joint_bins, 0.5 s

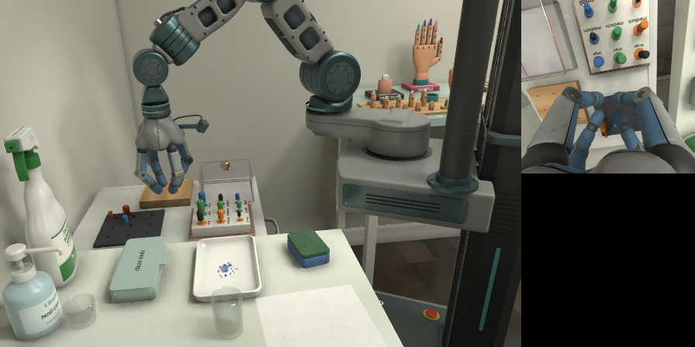R joints 3 -44 30 101 0 50 -22, 528 254 99, -1 0 -100, 44 90 0, 28, tips 0 -23 158, 23 0 158, 0 23 158, -23 0 157. Torso joints 498. Base. Camera -20 951 485, 38 -84 -40, -92 -39 -4

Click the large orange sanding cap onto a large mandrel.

104 178 189 30 128 165 102 43 128 128 128 128 128 128 128 128 128 128 128 128 128 128 128 128
